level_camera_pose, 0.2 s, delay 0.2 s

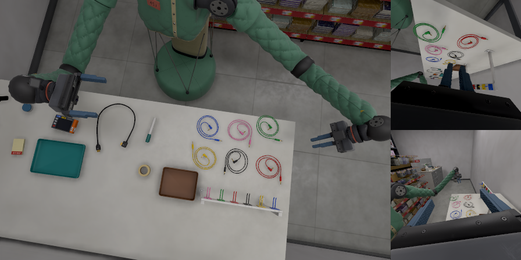R -304 635 211, 99 7 -9, -8 -18 -98, 110. L 479 877 95, -68 71 -16, 8 -14 -99, 17. Camera 1869, -1 99 17, 100 1 0
R424659303599507491492482402110 L620719274432571484508486401017

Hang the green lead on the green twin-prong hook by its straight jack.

R424659302599507491492481402110 L622742275440578515476499403017
